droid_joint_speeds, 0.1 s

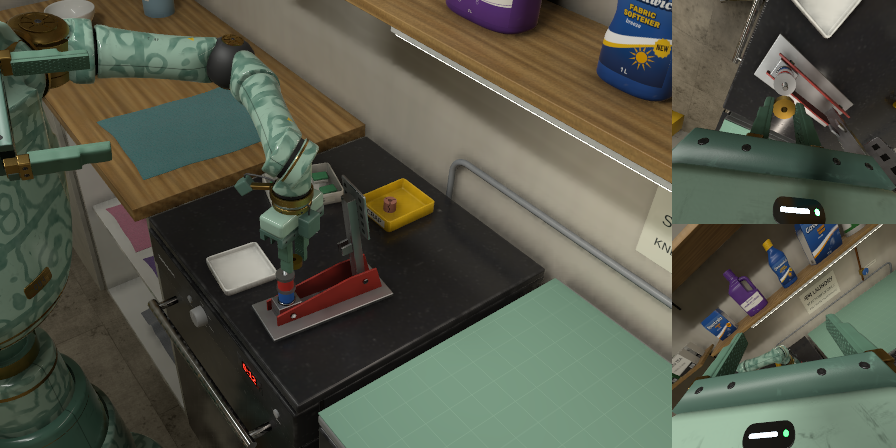R joints 83 47 -31 133 -137 76 41, 427 -109 608, 73 68 -8, 62 -70 -37, 110. L joints 81 39 -86 90 113 -105 69, 500 215 152, -1 2 -100, 26 97 1, 28. Torso joints 413. Base. Camera 878 -618 973, -26 73 -63, 94 35 1

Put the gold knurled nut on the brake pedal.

[0.00, 0.00, 0.00, 0.01, 0.00, 0.01, 0.01, 0.00, -0.01, 0.14, -0.04, 0.31, -0.02, 0.02, 0.16, 1.00, 0.000, 0.000, 0.000, 0.00]
